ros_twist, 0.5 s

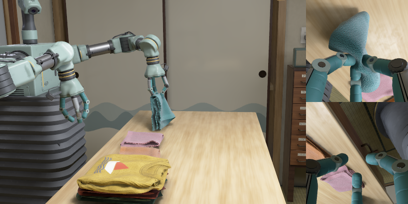R 331 -252 970, 14 14 -98, -51 86 5, 34, tips 0 -25 147, 22 13 147, -22 13 147. L 551 171 974, 12 0 -99, 99 0 12, 7, tips 0 15 144, 11 -3 144, -5 -6 142. Base. Camera 862 -1492 1290, -19 96 -20, 98 19 -3

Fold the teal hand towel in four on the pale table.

right_twist: {linear: {x: 0.000, y: 0.000, z: 0.000}, angular: {x: 0.00, y: 0.00, z: 0.00}}
right_gripper: {position: 0.035}
right_thumb: {thumb_x: 0.000, thumb_y: 0.000, thumb_z: 0.000}
right_index: {index_x: 0.000, index_y: 0.000, index_z: 0.000}
right_middle: {middle_x: 0.000, middle_y: 0.000, middle_z: 0.000}
left_twist: {linear: {x: -0.054, y: -0.001, z: -0.060}, angular: {x: -0.01, y: -0.16, z: 0.00}}
left_gripper: {position: 0.006}
left_thumb: {thumb_x: 0.000, thumb_y: 0.000, thumb_z: 0.000}
left_index: {index_x: 0.000, index_y: 0.000, index_z: 0.000}
left_middle: {middle_x: 0.000, middle_y: 0.000, middle_z: 0.000}
cmd_vel: {linear: {x: 0.000, y: 0.000}, angular: {z: 0.000}}
